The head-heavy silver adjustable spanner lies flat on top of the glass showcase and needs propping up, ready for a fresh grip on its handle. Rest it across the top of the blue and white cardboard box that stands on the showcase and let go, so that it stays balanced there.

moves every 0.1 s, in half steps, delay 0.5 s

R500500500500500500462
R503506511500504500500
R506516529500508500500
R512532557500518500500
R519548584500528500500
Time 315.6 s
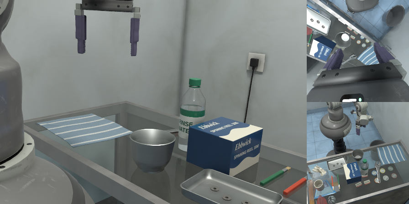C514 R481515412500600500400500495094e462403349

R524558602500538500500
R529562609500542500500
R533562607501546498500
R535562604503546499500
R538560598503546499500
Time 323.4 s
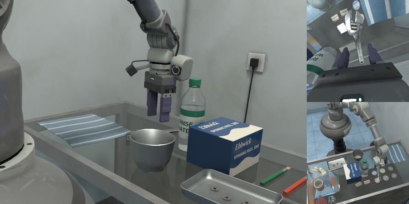C514 R510567473500600500445500584056e479463408

R499558497
R500558500
R498548499
R500536500
R500522500
R500510500
hold
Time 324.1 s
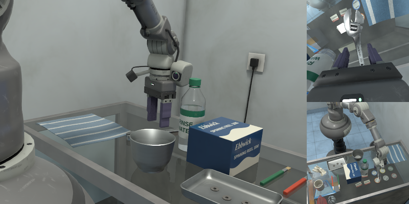C514 R510573473500600500445500584056e479468410

hold
R498500499500500500460
R500498500500500500460
R500498500500500500460
hold
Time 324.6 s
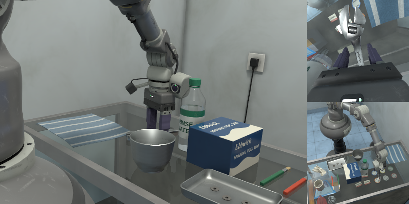C514 R510579473500600500445500584056e480472410

hold
R498500499500500500460
R498500499500500500476
hold
R500498500
R500484500
R501466498
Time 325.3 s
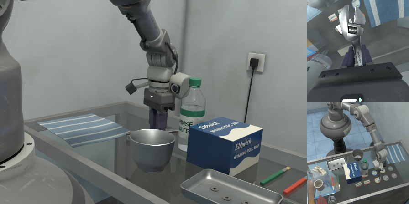C514 R510579473500600500445500584022e480472410

R502438497
R505416496500498500500
R509396494500496500500
R511390490500494500500
R512400491
R511422490500496500500
R508452495
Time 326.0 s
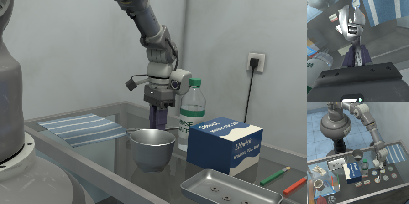C514 R510574473500600500445500584022e479466409

hold
R501492498
hold
hold
hold
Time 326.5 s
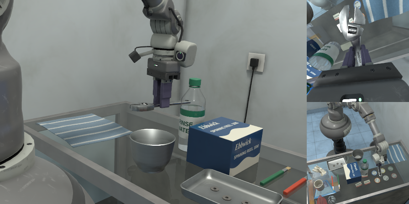C514 R512554471500600500443500582022e479454405

R501474498
R502446497500498500500
R511410490500496500500
R520388482499494502500
R538384472499492502500
R556390459499492502500
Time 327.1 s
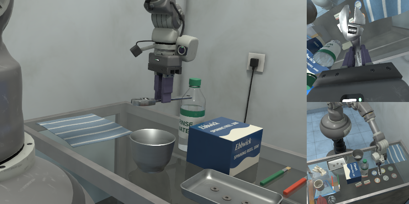C514 R512553471500600500442500582022e479453404

R574410444500490500500
R587430434500490500500
R598458424498490499500
R605478421498492499500
R606500419498492499500
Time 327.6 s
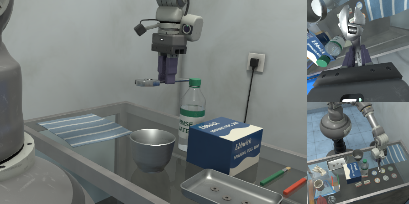C514 R516534468500600500439500579022e480442398

R602518422500492500500
R596542427500490500500
R586564433500490500500
R570590447500492500500
R550604460500492500500
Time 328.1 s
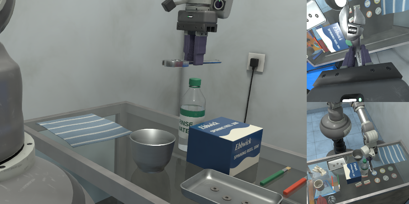C514 R535523454500600500434500575022e489436389

R529608476
R515600488500496500500
R505582496
R501564498
R498544499
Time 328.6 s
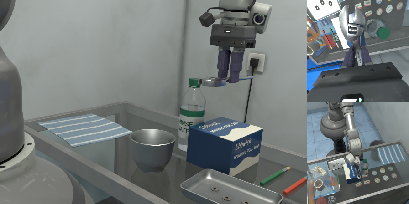C514 R553535440500600500429500571022e500441386

R498528499
hold
hold
hold
R498498499
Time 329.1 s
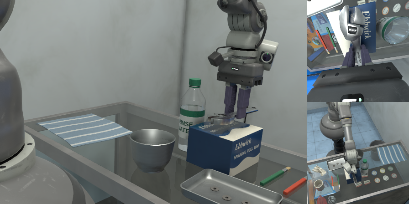C514 R556554438500600500428500569022e505450389

hold
hold
hold
R498500499500500500525
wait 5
R500496500
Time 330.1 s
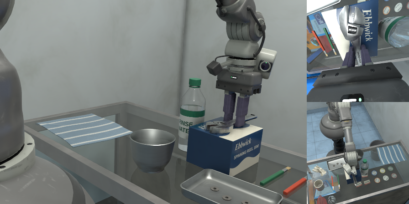C514 R556557438500600500428500569022e505451389

R500482500
R500462500500500500540
R500432500500500500540
R500408500500500500540
R500394500500500500540
R500392500500500500540
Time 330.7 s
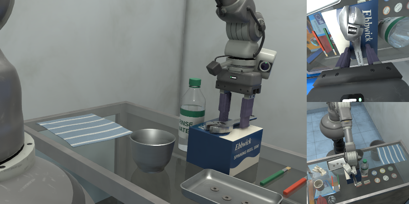C514 R556556438500600500428500569047e505451389

R500408500500500500535
R501428498
R501456498
hold
hold
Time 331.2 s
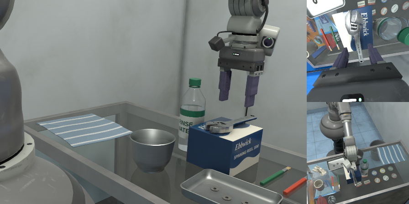C514 R556539438500600500428500569081e501442386

hold
hold
R498500499
hold
hold
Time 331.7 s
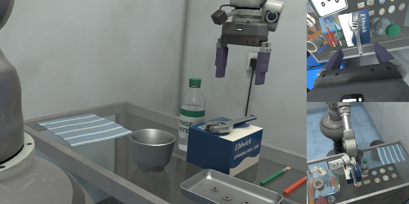C514 R556529438500600500428500569094e500438383

hold
hold
hold
hold
hold
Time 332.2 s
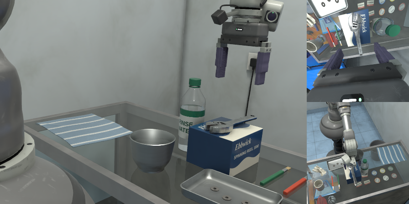C514 R556529438500600500428500569094e500438383

hold
hold
hold
hold
hold
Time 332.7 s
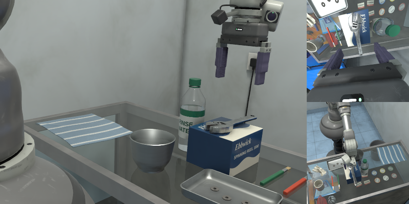C514 R556529438500600500428500569094e500438383

done
